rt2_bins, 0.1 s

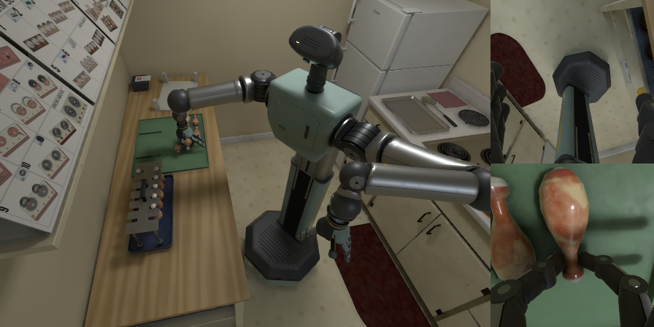R 281 -615 37, -3 2 -100, -85 53 4, 9, tips 0 -15 145, 23 95 135, 0 12 147, -23 94 136. L 355 340 331, 0 0 -100, 48 -88 -1, 126, tips 0 76 145, 23 -74 147, 0 -74 147, -23 -74 147. Base. Camera 792 430 1106, -46 -49 -74, -74 68 1

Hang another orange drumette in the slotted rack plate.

0 129 130 133 128 128 128 255 128 128 128 128 127 129 128 128 128 128 127 129 128 128 128 128 128 128 0 128 128 128 128 128 128 128 128 128 128 128 128 128 128 128
